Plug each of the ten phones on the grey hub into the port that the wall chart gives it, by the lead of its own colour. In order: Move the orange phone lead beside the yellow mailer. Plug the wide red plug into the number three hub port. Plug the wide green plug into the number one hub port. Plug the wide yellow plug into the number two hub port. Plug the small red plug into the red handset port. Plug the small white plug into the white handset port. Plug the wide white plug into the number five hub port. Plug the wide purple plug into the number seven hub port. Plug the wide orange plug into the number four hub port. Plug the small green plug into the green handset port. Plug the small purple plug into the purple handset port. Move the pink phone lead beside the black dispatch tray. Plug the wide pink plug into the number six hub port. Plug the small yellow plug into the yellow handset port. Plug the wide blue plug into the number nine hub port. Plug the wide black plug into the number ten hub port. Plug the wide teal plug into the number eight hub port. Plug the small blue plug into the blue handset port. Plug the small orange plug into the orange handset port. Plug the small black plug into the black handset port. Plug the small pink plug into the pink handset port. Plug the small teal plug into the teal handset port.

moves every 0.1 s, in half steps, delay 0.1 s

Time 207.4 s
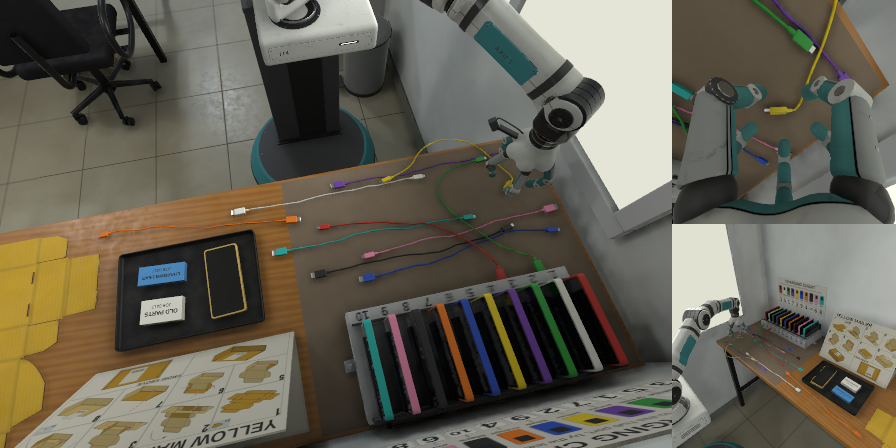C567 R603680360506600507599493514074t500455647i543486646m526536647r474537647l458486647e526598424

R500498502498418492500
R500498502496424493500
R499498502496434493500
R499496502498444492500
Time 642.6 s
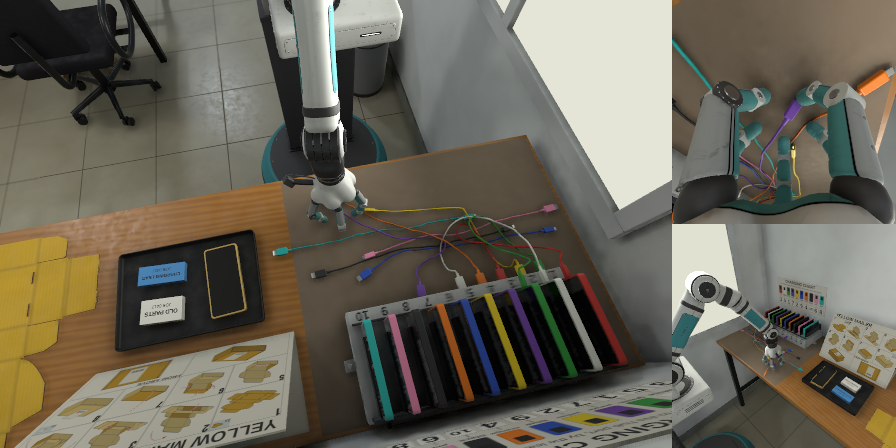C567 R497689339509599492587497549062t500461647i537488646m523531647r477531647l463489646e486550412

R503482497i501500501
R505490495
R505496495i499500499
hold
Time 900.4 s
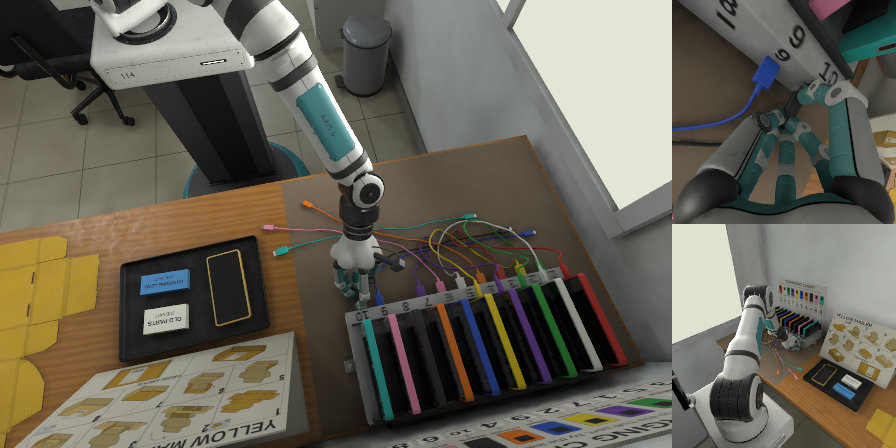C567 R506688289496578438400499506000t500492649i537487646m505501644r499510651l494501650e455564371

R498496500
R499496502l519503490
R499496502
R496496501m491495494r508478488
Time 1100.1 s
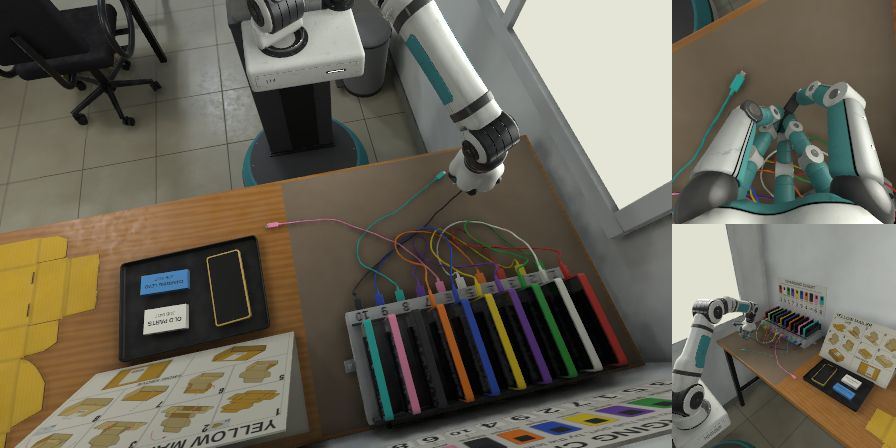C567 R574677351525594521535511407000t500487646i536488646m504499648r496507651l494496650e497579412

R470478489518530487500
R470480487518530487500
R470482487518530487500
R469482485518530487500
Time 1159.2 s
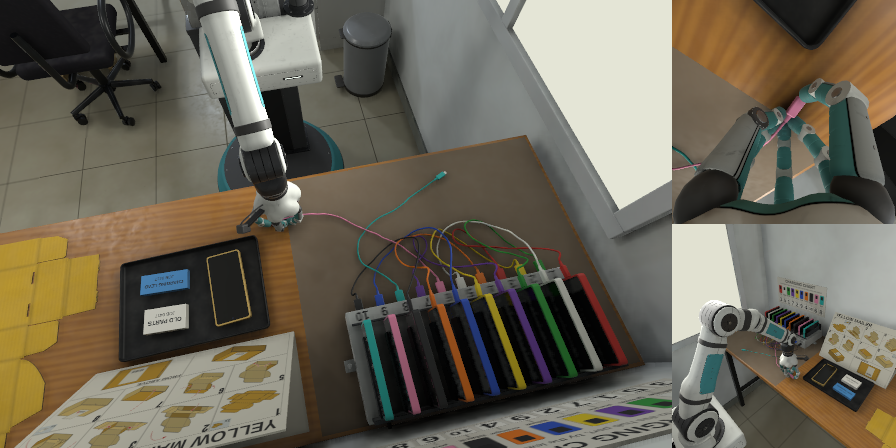C567 R465690334499600499506501600005t500492648i540487647m507510648r494509648l489497648e441565412

Rr505492499l510502499
Rt500503497r504493498
Rt500510495i496502499m496496498r505492496l510502496
R497508505t500514493i490503498m492492495r508487493l515504493
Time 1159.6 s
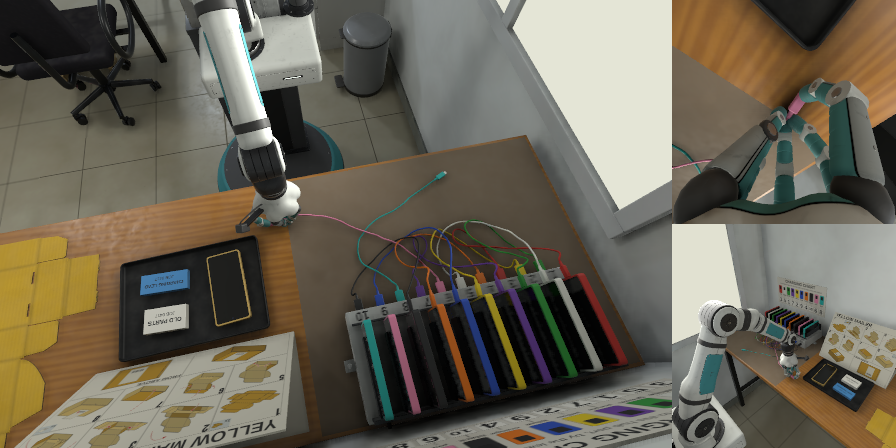C567 R464689334499600499506501600004t500492651i540487647m509509647r496508651l491498651e441565412

R497506503t500517492i487504496m490490492r510484490l518505490
Rt500517491i486505496m490490492r510483489l520505489
R497504505500500502500l520505489
R497494505500500508500
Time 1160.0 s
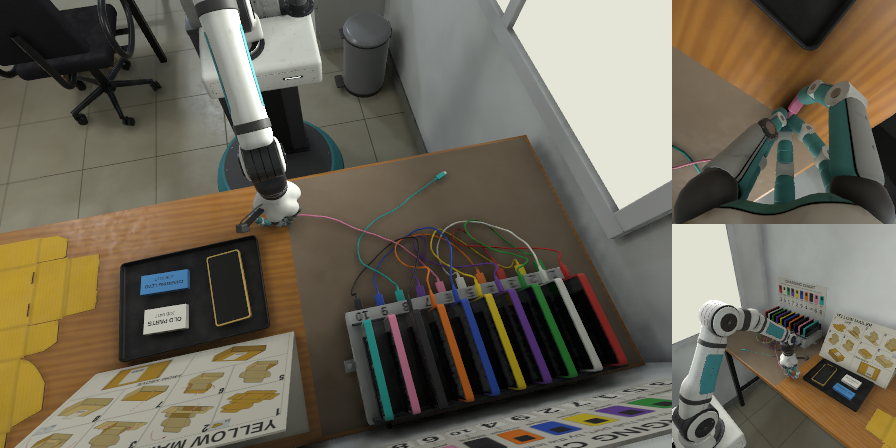C567 R465689334499600499506501600001t500493650i538488646m507507647r497507651l491498651e441565412

R499482504497500513500r510483490
R500472502496500516500t500515493i490503497m492492494r509485491l518505491
R501470504496500517500t500513494i492503498m493494495r508487493l516504492
R500470502496500517500
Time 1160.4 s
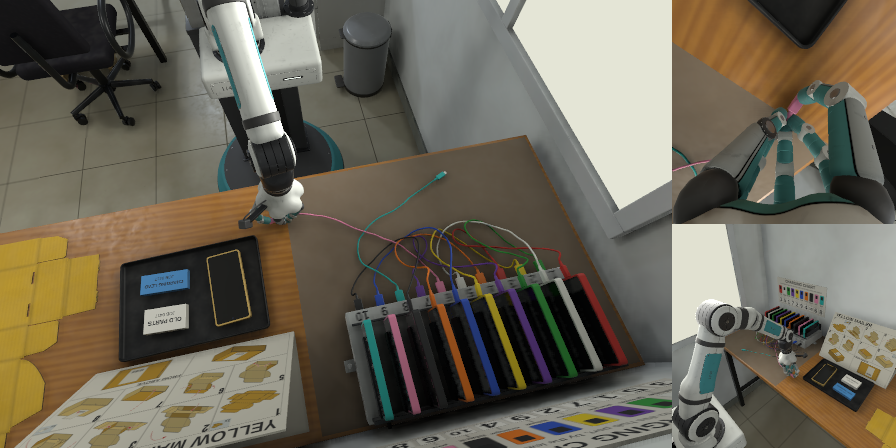C567 R464686335489599497506503600001t500493650i537487646m508507647r497507651l491498651e443564415

R500472502496500516500t500514493m493493495r508486493l517504492
R500482500496500509500
Rm492493495
hold
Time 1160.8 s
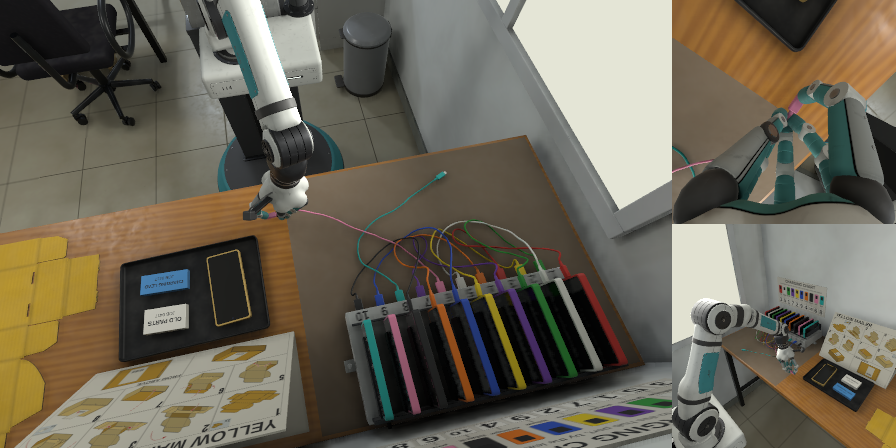C567 R465681335480598494506507600001t500494650i538487647m508507647r498508651l491499651e444563416

hold
hold
R503492503496496499500
R510484506489490497500
R516474508480484493500
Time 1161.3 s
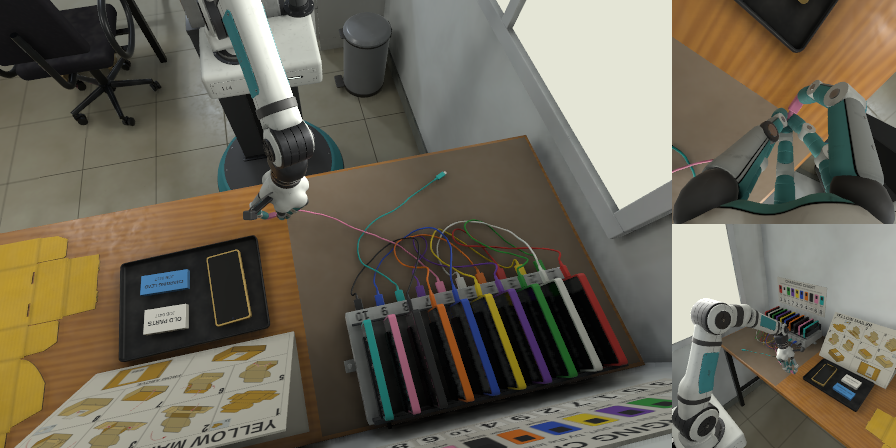C567 R466680335480598492504509600001t500494650i538488647m508507647r498508651l491499651e444562419

R523470509473482490500
R526468504472480488500
R529470499472480486500
R529472493472480486500t500514493i491503497m492493494r508485492
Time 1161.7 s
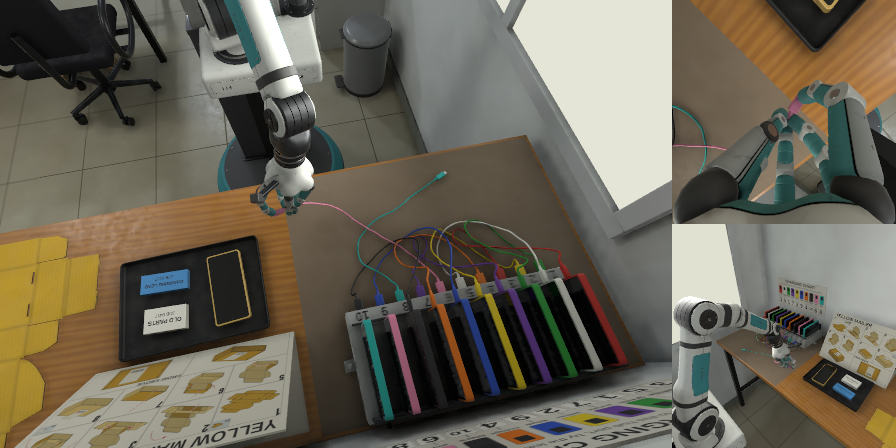C567 R470675335488596474493526596001t500494650i538488647m508507647r498508651l491499651e441558428

R530472488472480486500t500513493r507486492
R531474482471480484500
R532476480473480484500m492493495
R534478477473480484500t500513494
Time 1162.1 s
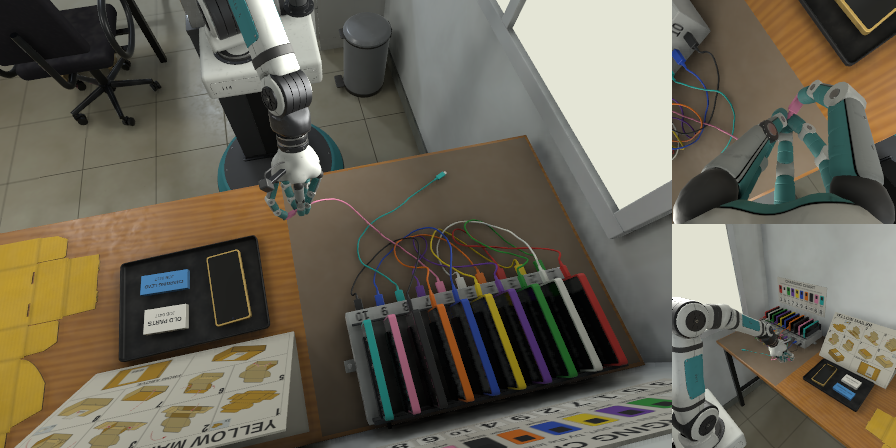C567 R479668331506587451481549585001t500494650i538488647m508507646r498508651l491499651e438555436

R537482474473480484500r507485492
R541486473475478481500t500515493i490504497m491492494r508484492l519504491
R540490472477478481500t500516492i488504496m490490492r509483490l520504489
R542492469477478481500r510482490l521504489
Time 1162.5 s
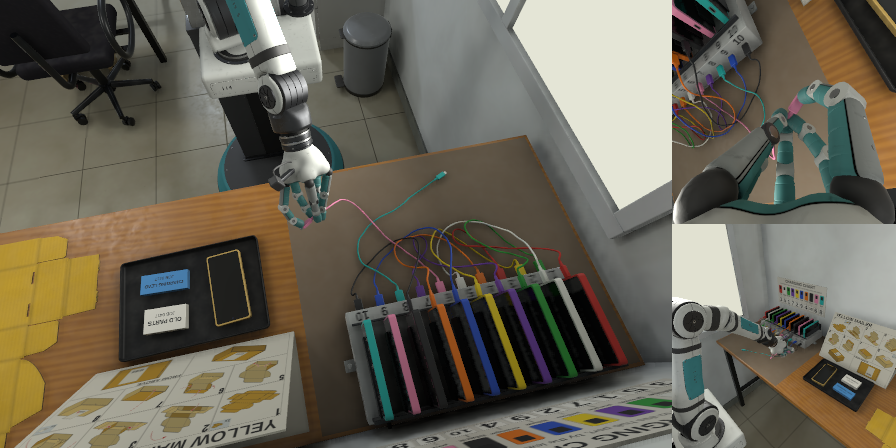C567 R489665325525575438476566571000t500495650i538488647m508508647r498508651l491500651e438555435

R544496469479478481500
R546500468481476480500
R546504468480476478500
R545506466482476478500
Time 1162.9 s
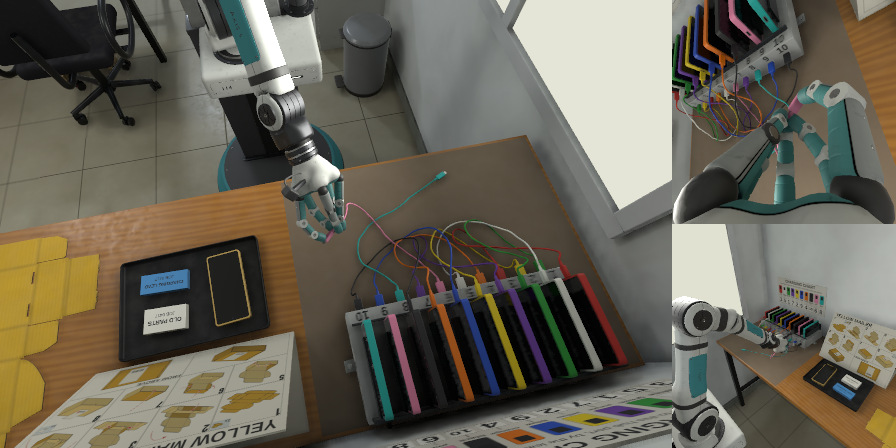C567 R500664317545560434475580555000t500495650i537488647m508507647r498508651l491500651e441559426

R543506467482476478500
R543506465482476476500
R540506463484476475500
R536508462484478475500
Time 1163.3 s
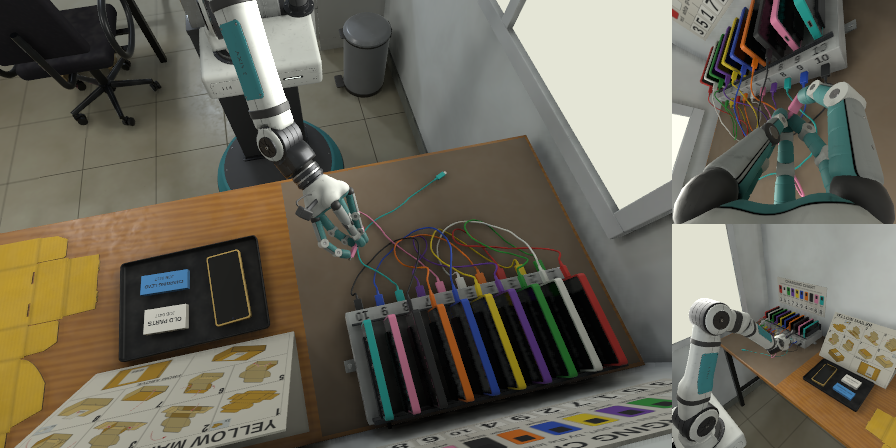C567 R510665310566542437481590540000t500495650i537488647m508507647r498508651l491500651e445566412

R531510459483478473500
R527510458484480475500
R521510460484482477500
R515510461485486483500
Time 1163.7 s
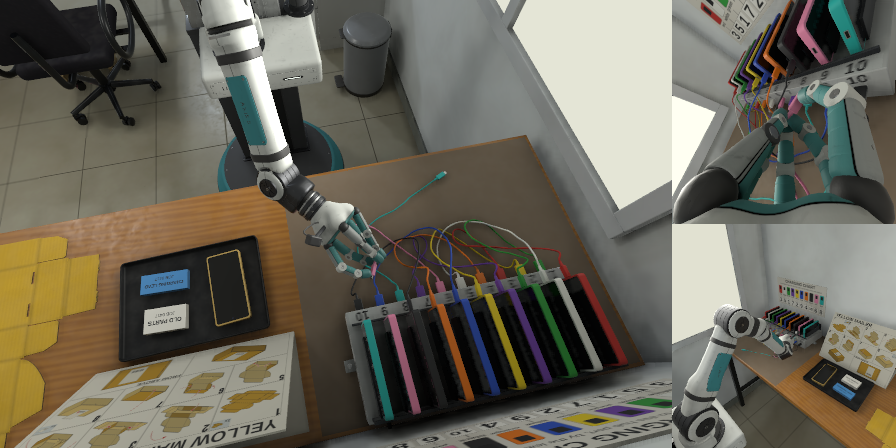C567 R518667301581522445493596527000t500495650i537488647m508507647r498508651l491500651e447578396

R513512462489492488500
R509506471t500514493i490504497m491491493r508484491l519503491
R504502483498500499500i491503497m492492494r507485492l517503492
R500498492t500513493m492493494
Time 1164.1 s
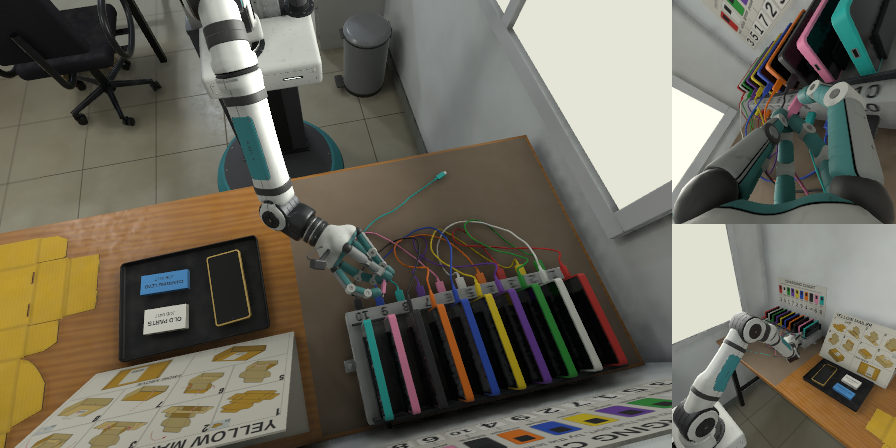C567 R521669293585512449498598520001t500494650i538488647m508507647r498508651l491500651e448585390

hold
hold
Rt500513494m492493495
R499498502
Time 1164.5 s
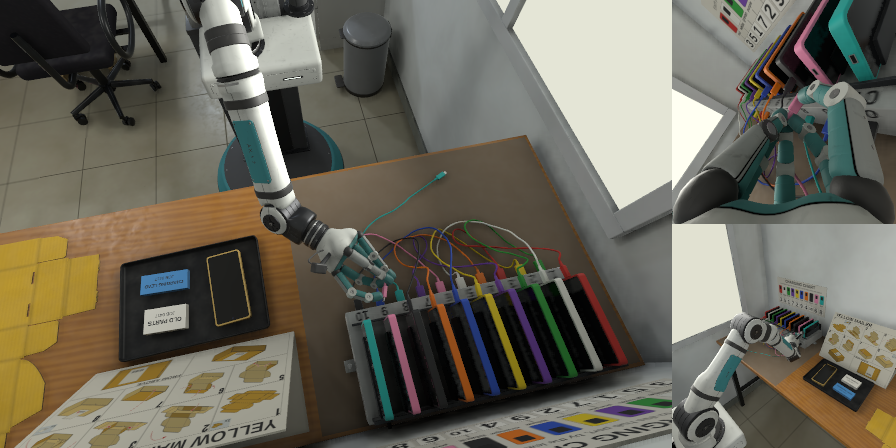C567 R521669292585512449498598520001t500495650i538487647m509507647r498508651l491500651e448585390

hold
hold
hold
R499498494503496497500
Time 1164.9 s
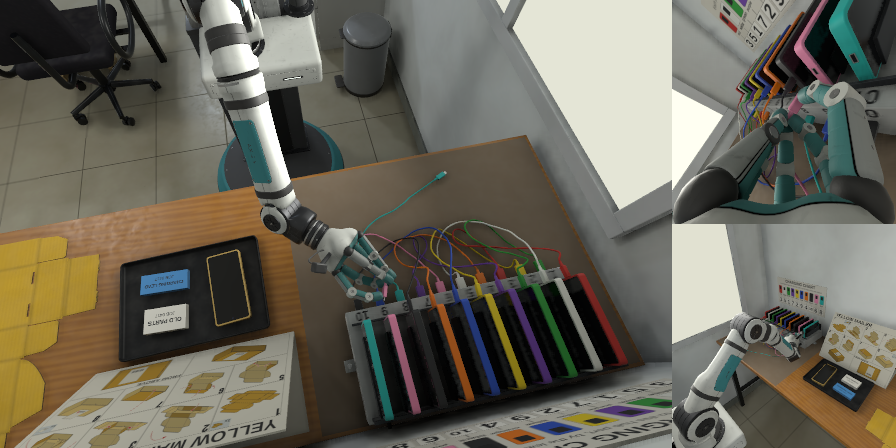C567 R522670293585512448498598520001t500495650i538487647m509508647r498508651l491500651e448585390

R499496488505494495500
R499496486507494494500
R499496488507494494500
R499496488506494492500
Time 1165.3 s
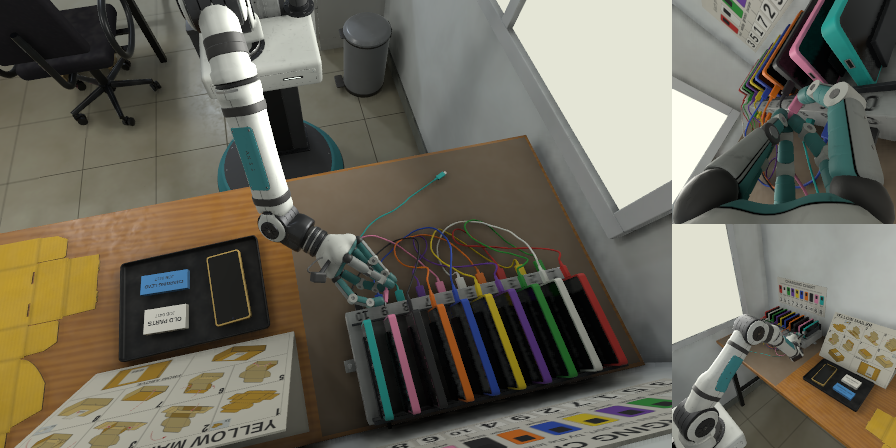C567 R522669290588511453501597525001t500495650i538487647m509508647r498508651l491500651e448588387

R499496486506494492500
R499496486507494494500
R497494486505494495500
R498496490503496495500
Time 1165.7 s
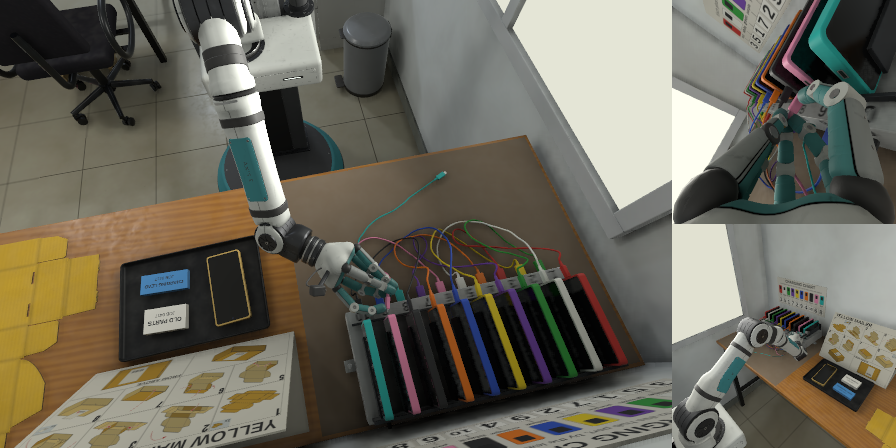C567 R522669287590510457504596529001t500495650i538487647m509508647r498508651l491500651e447591385

R499498494
R501496496
R499496496
R499498496
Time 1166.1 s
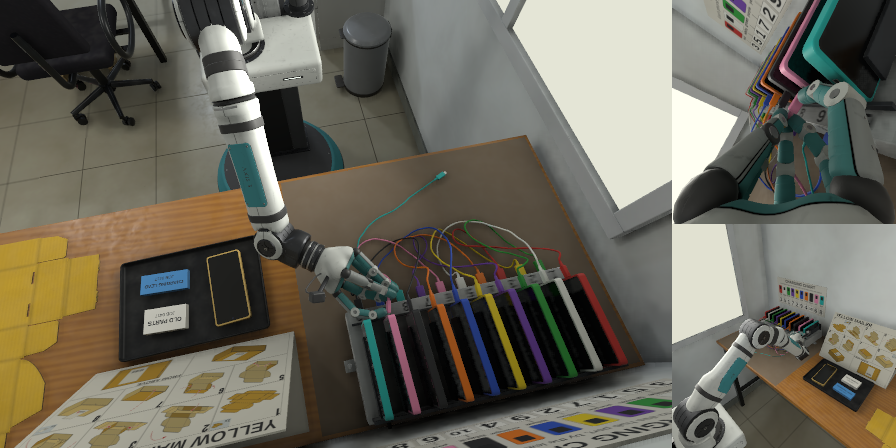C567 R522669285591509458505595530001t500495650i538488647m509508647r498508651l491500651e447593383

R499498496
R499498496t500514493i490503497m491492494r507484492l518503491
Rt500515493i489504497m490491493r508483491l520503491
Rt500516492i488504496m489490492r509482490l521504489
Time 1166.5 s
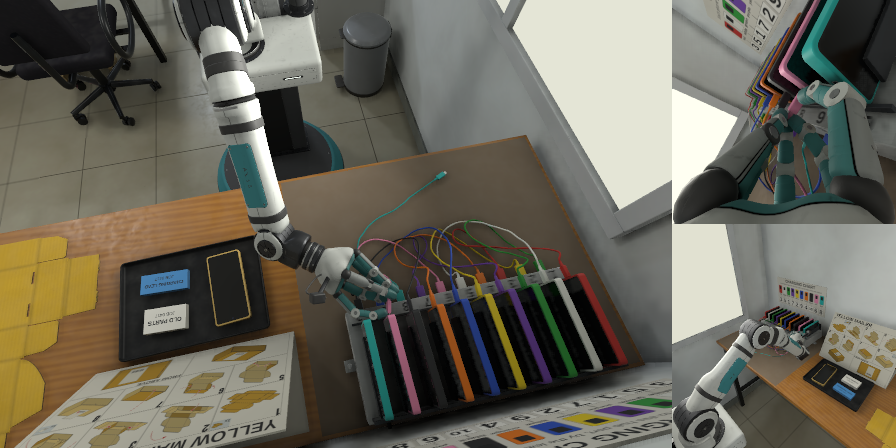C567 R522669285591509458505595530001t500495650i537488646m509508647r498508651l491500651e447594383

hold
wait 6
R498498500
R497498505
R497496505
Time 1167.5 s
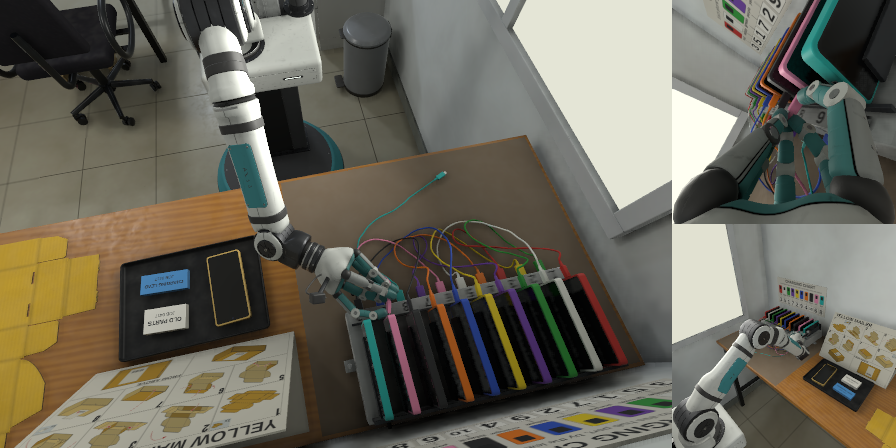C567 R522669285590509458505595530000t500495650i537487647m509508647r498508651l491500651e447593383

R497494503t500514493i490504496m491491493r508484491l519503491
R496496501t500513493i492503497m492493494r506486492l517502492
R497496497
hold
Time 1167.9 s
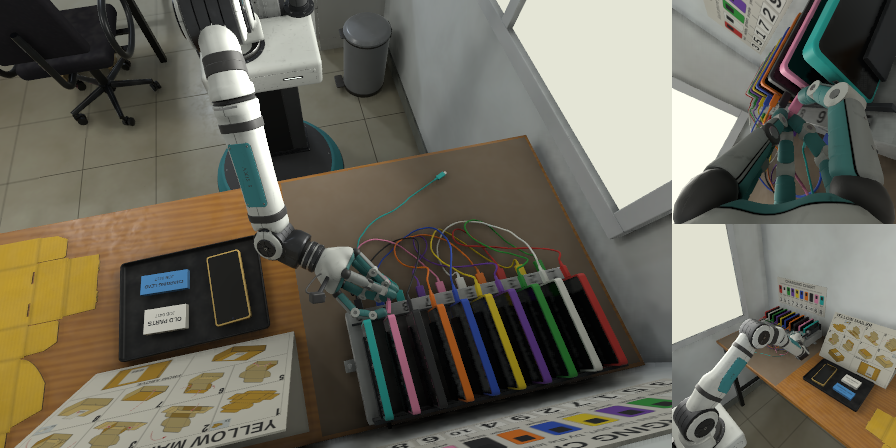C567 R522669285591509458505595530001t500495650i537488647m509508647r498508650l491500651e447593383

R497496497t500514493i490503497m491492494r507484492l518503491
Rt500515493i489503497m490491493r508483491l519503491
R497498497t500516492i488504496m489490492r509482490l521504489
hold
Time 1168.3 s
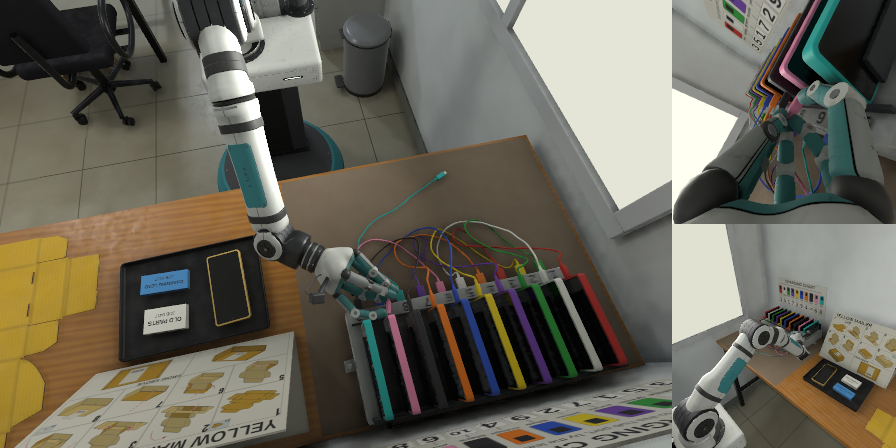C567 R522669285591509458505595530000t500495649i537488647m509508647r499508651l491500651e447593383

hold
hold
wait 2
R497496497500508500500
R497496497500514500500
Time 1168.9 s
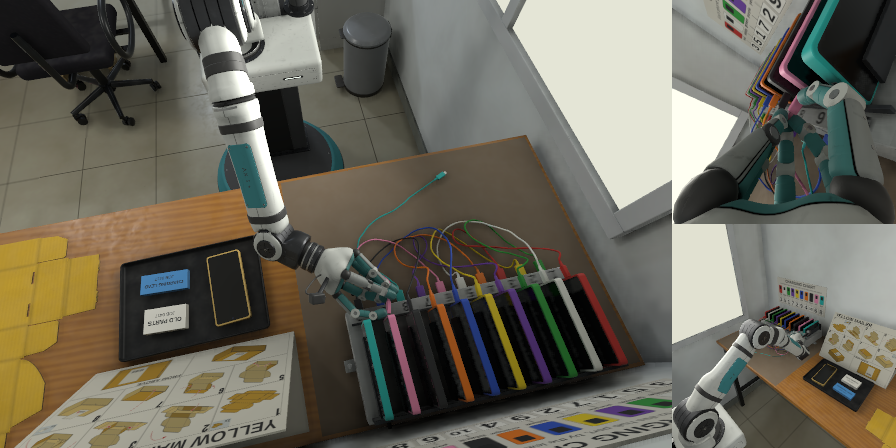C567 R522669285590509457505595530000t500495649i536488646m509508647r499508651l491500651e447593383

R495494497500518500500
R493494496500518500500
R493494496500518500500
R495496495500518500500m489489492
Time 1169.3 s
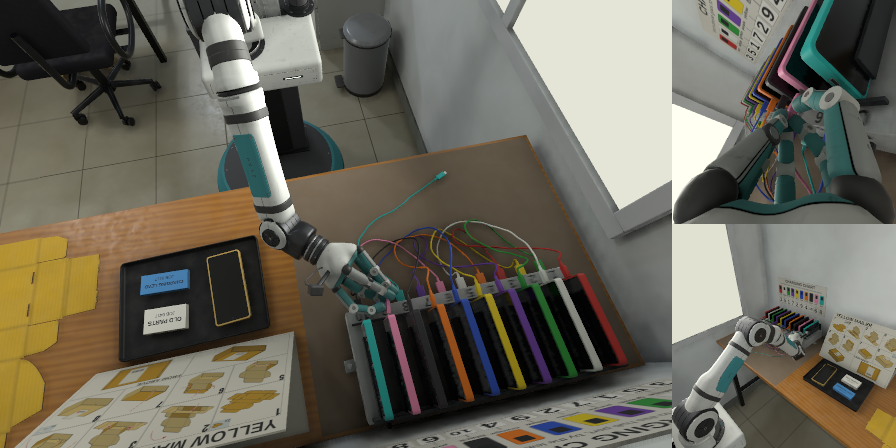C567 R522668285584509446509595530000t500495649i526492643m509508647r499508651l491500651e449590386

R496496493500518498500
R494496493500518498500
R494494493498518500500
R497494495498518500500
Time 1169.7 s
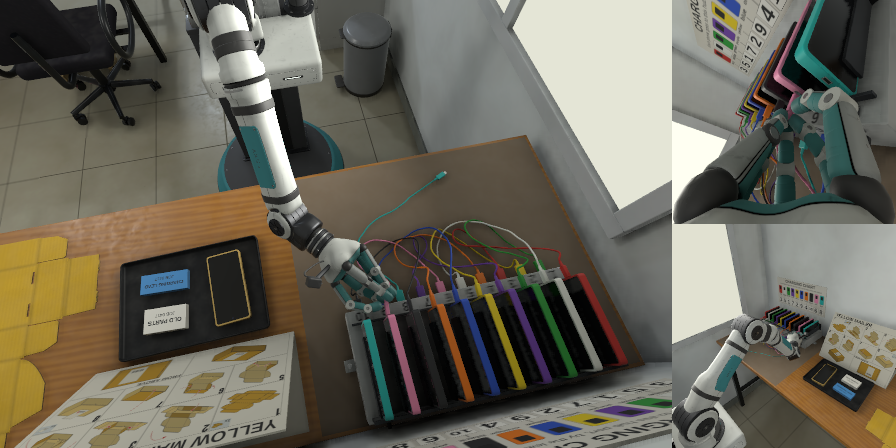C567 R521668284577509436513595528000t500495649i526492643m509508647r499508651l491500651e451587389

R497494497500512500500
hold
hold
hold
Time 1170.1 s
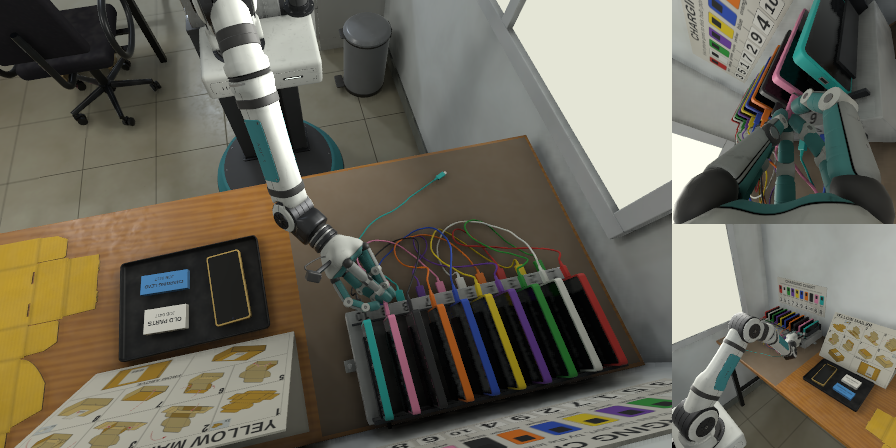C567 R521668284573509433514595528001t500495649i526492643m509508647r499508651l491500651e451586390

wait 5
R501494494t500519490i496501499m486485488r512477486l526505486
R500494492t500520489i494502498m485484487r513476485l528505484
hold
R500494490r513476484l528505484
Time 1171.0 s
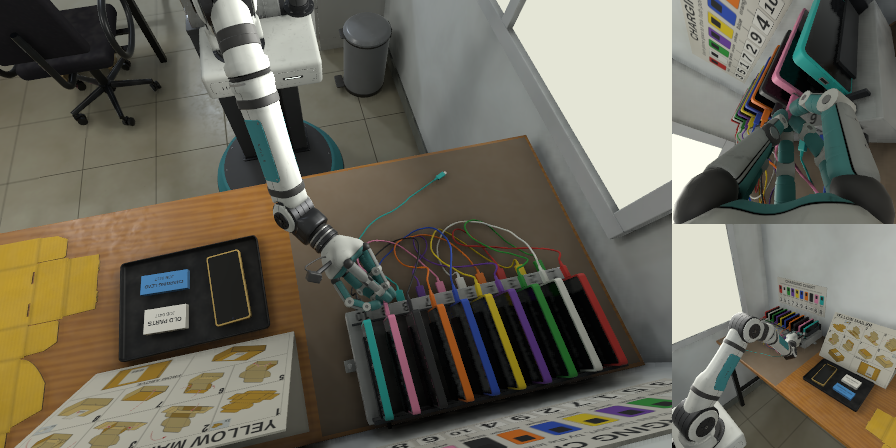C567 R521668284573509433514595528000t500496649i522493642m509508647r499508650l491501651e452586390

hold
R498494492
hold
hold
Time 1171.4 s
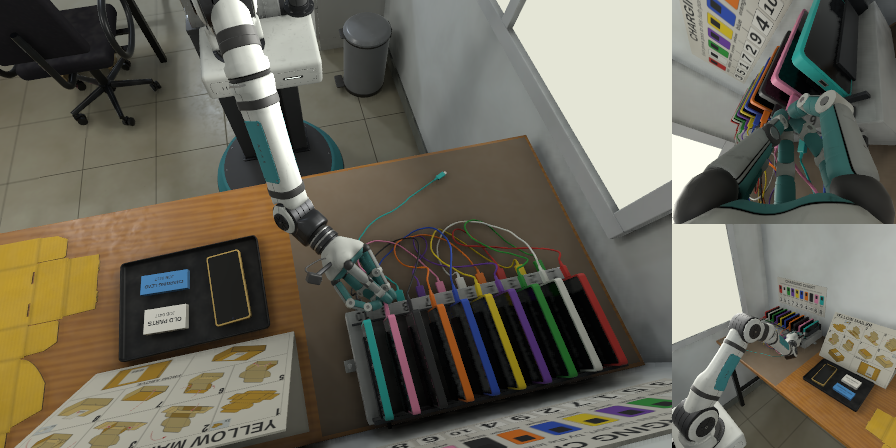C567 R521668283573509433514595528000t500496649i520494641m509508647r499507650l491500651e452587390

hold
R501494494
hold
hold
hold
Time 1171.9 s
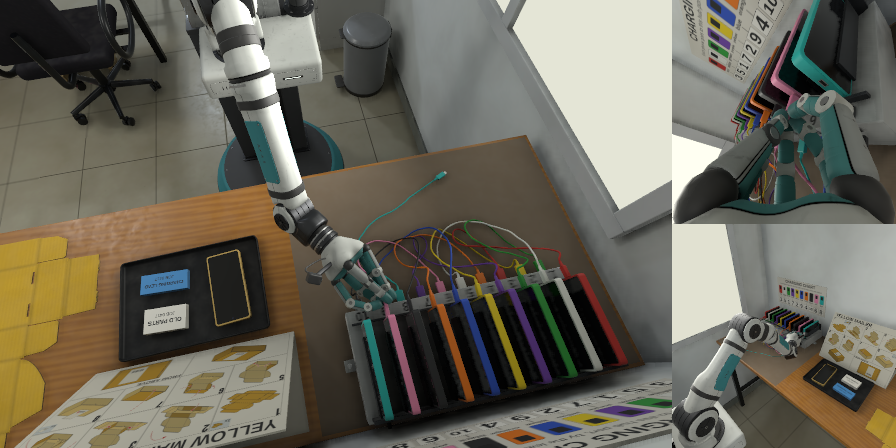C567 R521668283573509433514595528000t500496649i520494641m509508647r499507650l491500651e452587390

R499494496t500515492i501499501m488487489r510480488l524504487
R498494499t500498499i508497503m498501496r498497497l504498496
R498494500t500479499i514495505m509518499r483518500l479490499
R496494501t500467497i516495505m513524500r479524496l472488497
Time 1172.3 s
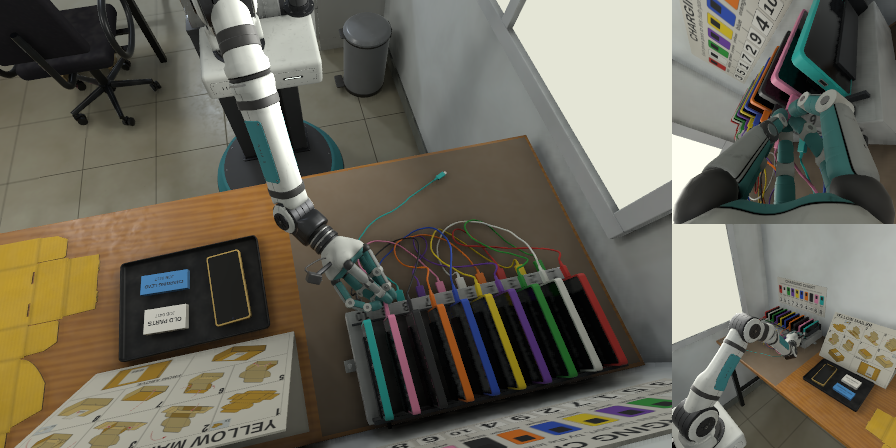C567 R521668283573509433514595528001t500494650i523492642m510508646r498507650l490499651e452586390

R496494507t500469497m513522501r476527495l470488496
R495496512m509512501r481523493l482494496
R493494514r486517494l493498498
R489494513t500499500
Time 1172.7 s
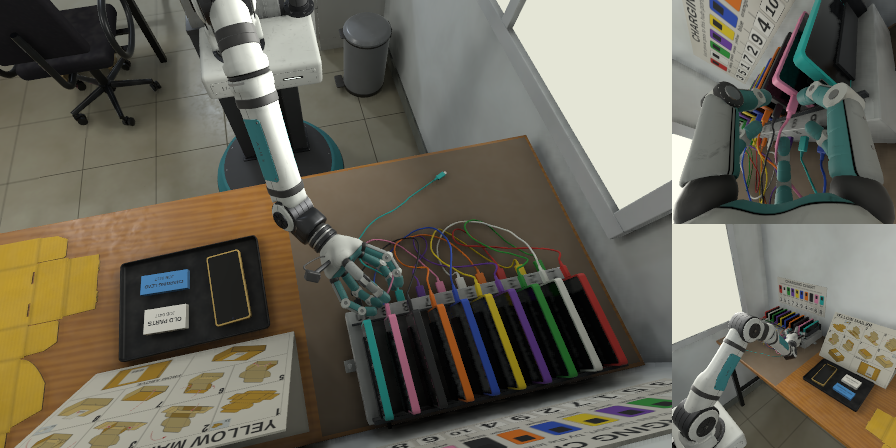C567 R520667285573509432514595527064t500461646i537488647m523531646r474535643l463488646e451585391

R483490515r495506499
R477488516r498502501
R470482520r500499503
R464478521r502496504
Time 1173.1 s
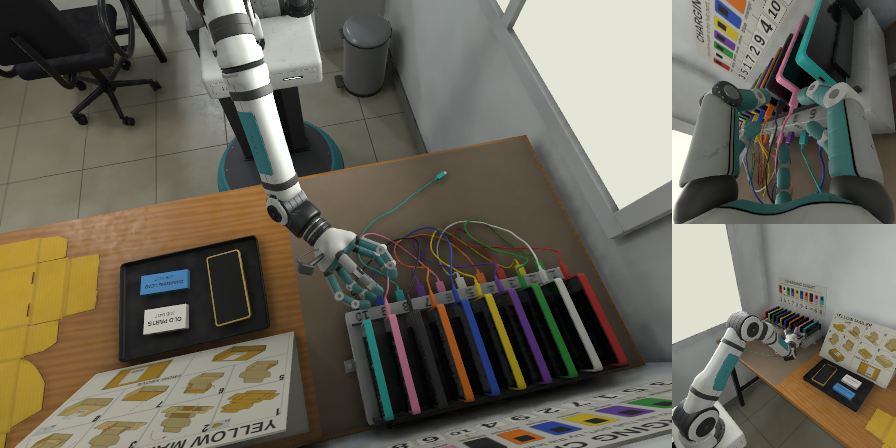C567 R516666287573509432514595527069t500462647i537488647m523531647r470540642l463488646e450583392

R459474525r504495504
R455472528r505494503
R452466530r505494502
R454464530
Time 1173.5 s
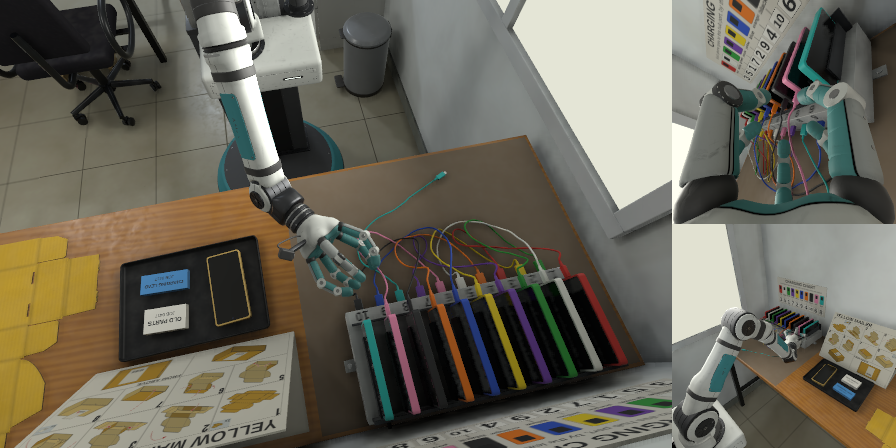C567 R506659294573509432514595528064t500462647i537488647m523531647r475535647l463488646e443575399

R469476518
R489492507
hold
hold
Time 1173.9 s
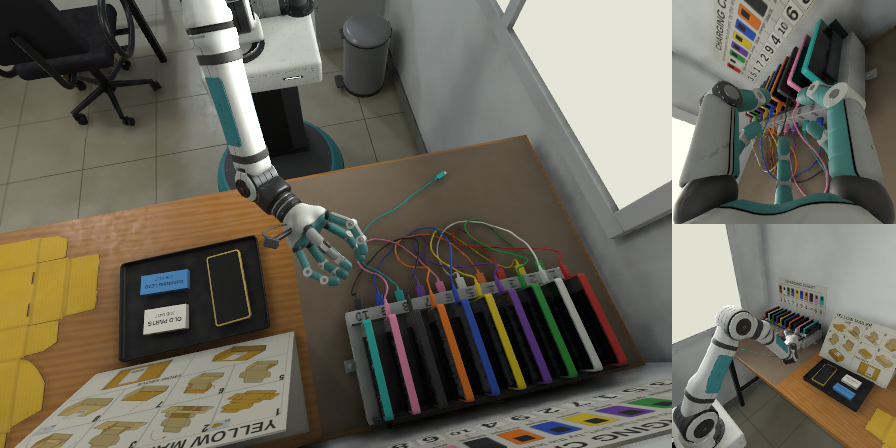C567 R503657296573509432514595528062t500462647i537488647m523531647r476532647l463488646e441572401

R491490515513506495500
R487484530531512490500
R485476549545520483500
R489476563558526477500
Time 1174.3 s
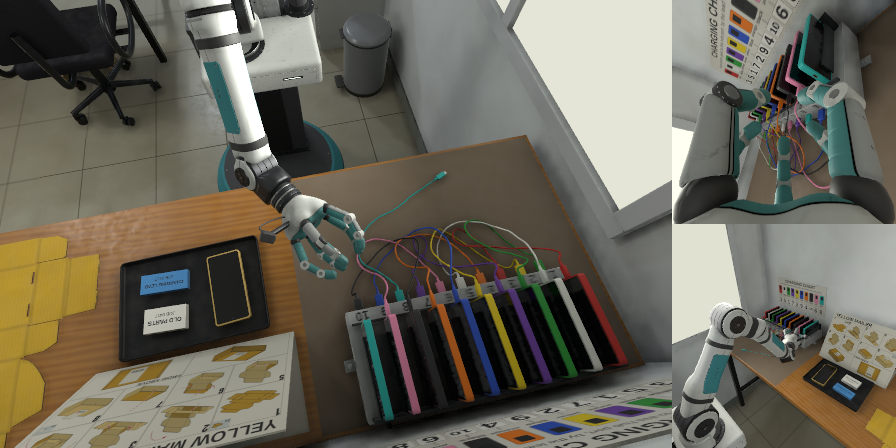C567 R501654302568518429524586545062t500462647i537488647m523531647r477532647l463488646e440566410

R499482572566530474500
R512488575567532471500
R525494574565532472500
R532498572563534472500
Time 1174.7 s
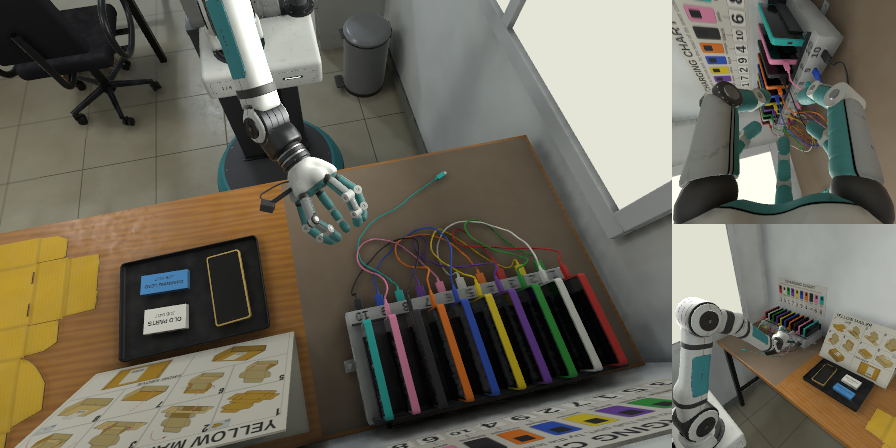C567 R503653318557540428553549569062t500462647i537488647m523531647r477532647l463488646e439557430

R538502569563538472500
R541504566561540473500
R541506558554538476500
R541506548547536480500
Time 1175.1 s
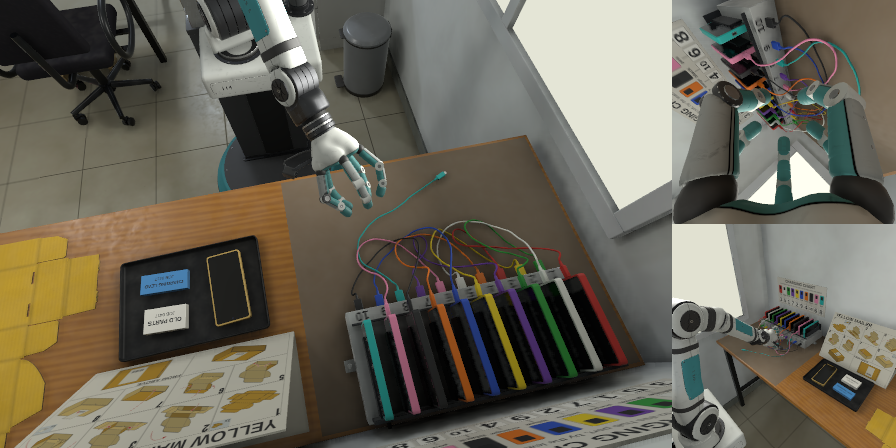C567 R511654332547560435579505562062t500462647i537488647m523531647r477532647l463488646e438555440

R538508538539530484500
R530506528528522489500
R522506521519518493500
R519504518515516494500
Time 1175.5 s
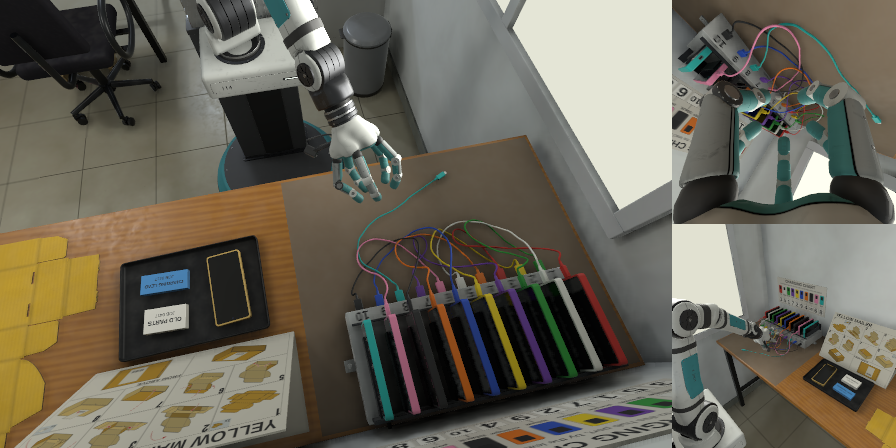C567 R517656337542569441588485546062t500462647i537488647m523531647r477532647l463488646e439555441

R518504516515516494500
R516502515515516494500
R518504516517516494500
R532508523527530491500
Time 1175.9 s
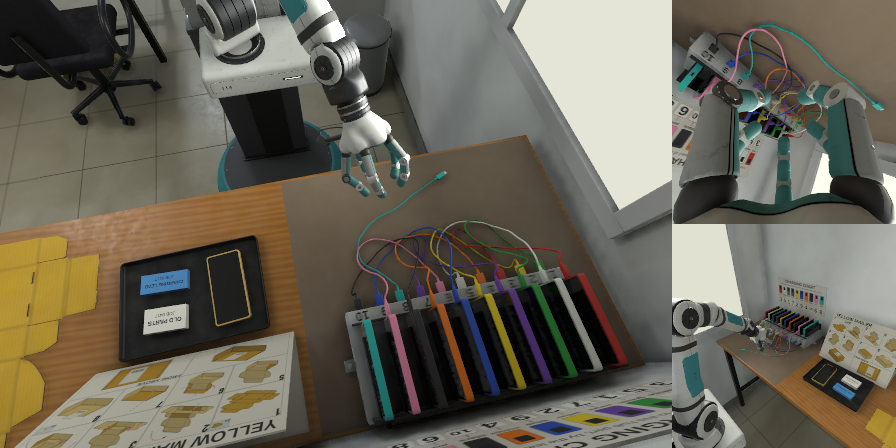C567 R521657341538574445592477532062t500462647i537488647m523531647r477532647l463488646e441555440

R552512535540548488500
R563516540545560489500
R565520539546564493500
R564524536542566496500
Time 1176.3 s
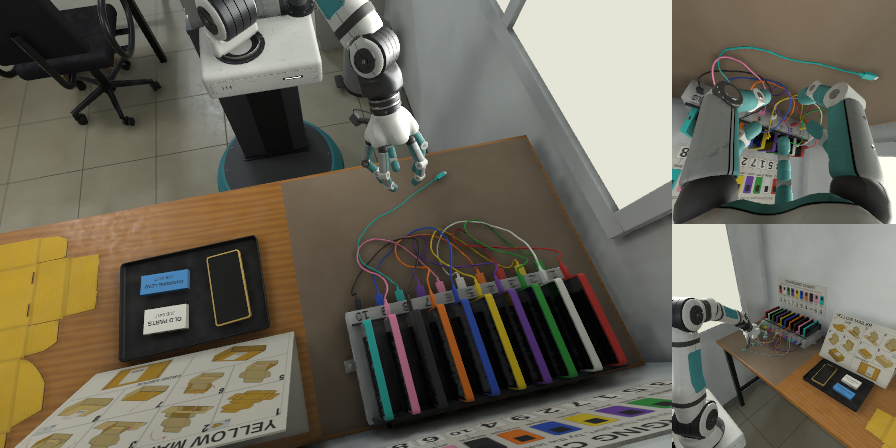C567 R535662349523588459593467481062t500462647i537488647m523531647r477532647l463488646e452559434

R562524534538568497500
R560528535535570502500
R560530533532570504500
R557534529529570507500
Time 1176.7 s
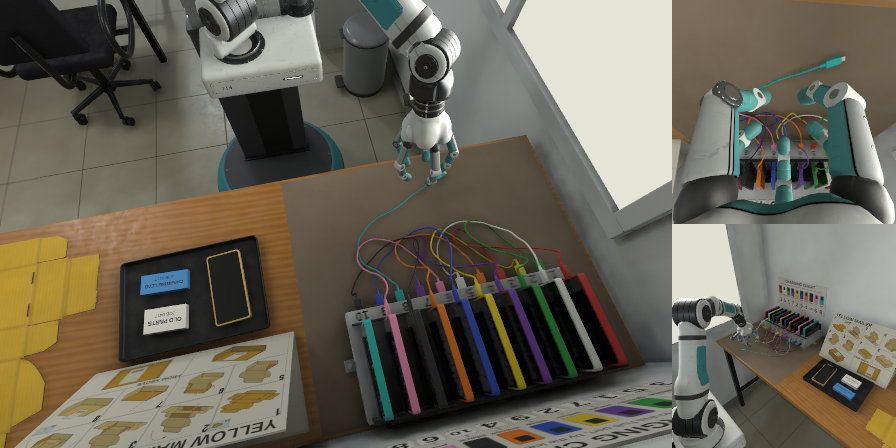C567 R548669357504597477568480430062t500462647i537488647m523531647r477532647l463488646e469568426

R554536528525568508500
R552538526519552510500
R550536529512532507500
R539528523505516505500
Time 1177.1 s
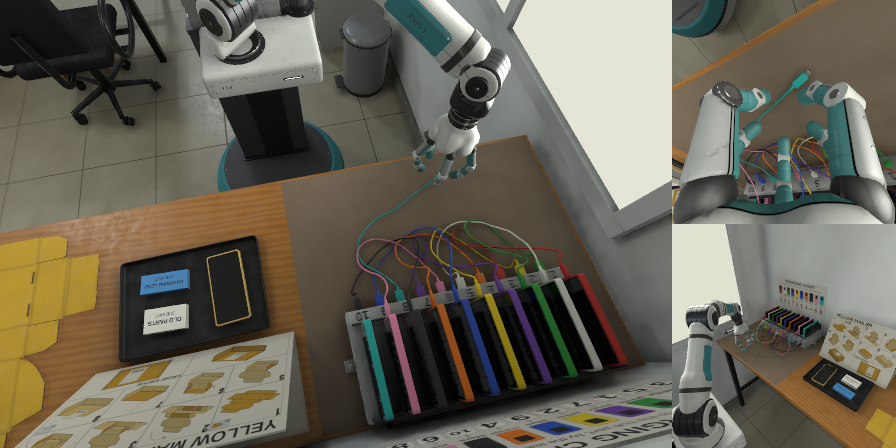C567 R560677363491599492536496407062t500462647i537488647m523531647r477532647l463488646e484582420

R525518517
R512510507
hold
hold
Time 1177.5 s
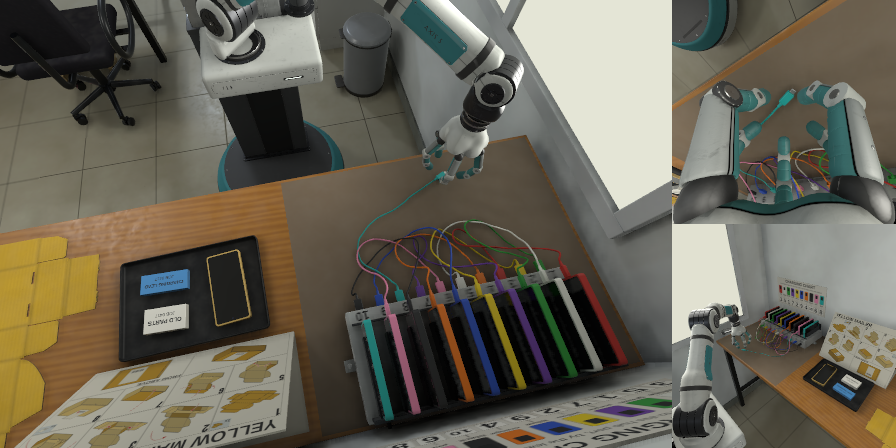C567 R564680365489599493534497406062t500462647i537488647m523531647r477532647l463488646e487585420

hold
hold
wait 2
R487508497500504498500
R478520493500508498500
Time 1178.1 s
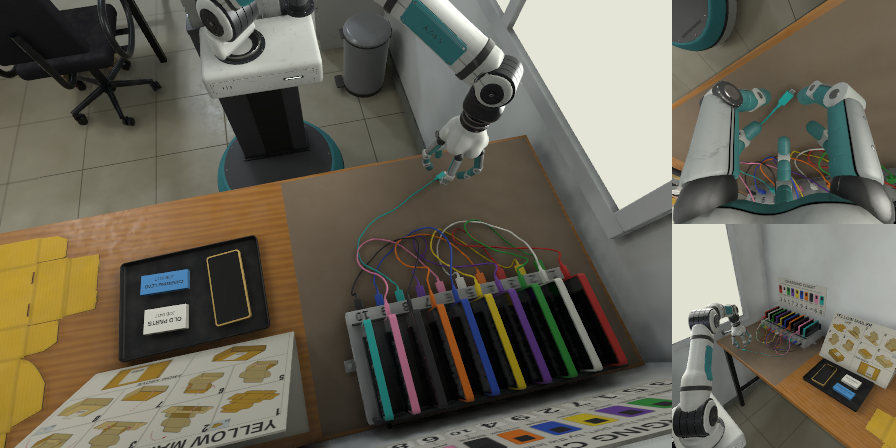C567 R563681365490599493533496406062t500462647i537488647m523531647r477532647l463488646e487585420

R477522491500508500500
R484518494498506500500
R489518499
R496520501
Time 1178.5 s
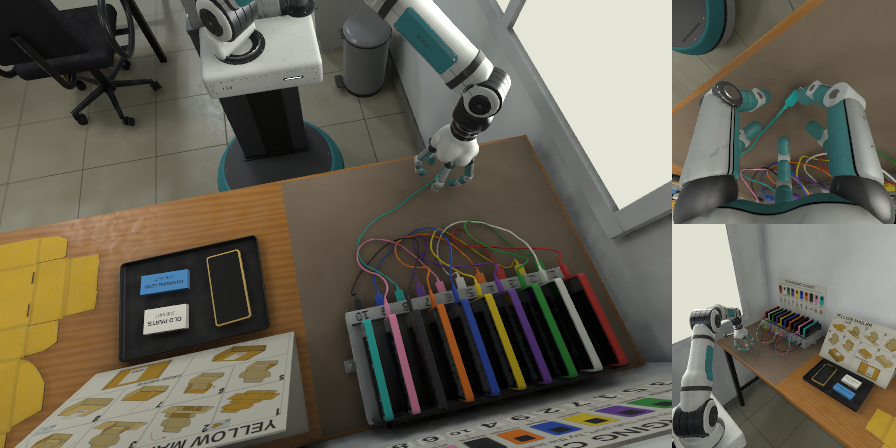C567 R560686363490599493529496404062t500462647i537488647m523531647r477532647l463488646e486585419

R498520500
R499516502
hold
R496506501500500500500
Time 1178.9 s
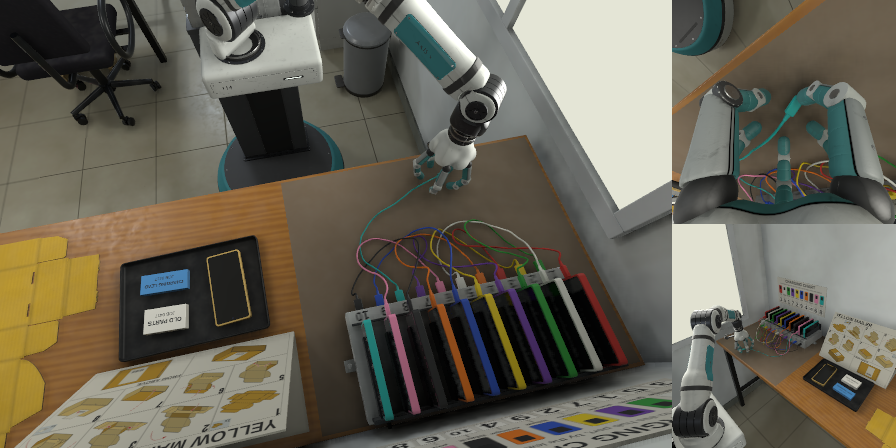C567 R560689363490599493529496404062t500462647i536489646m523531647r477532647l463488646e487586418

hold
hold
R494504501501500498500t500502500i502499501m499499500r502498499l501500500
R494506499503498497500t500505500m497496500r504495499l505501500
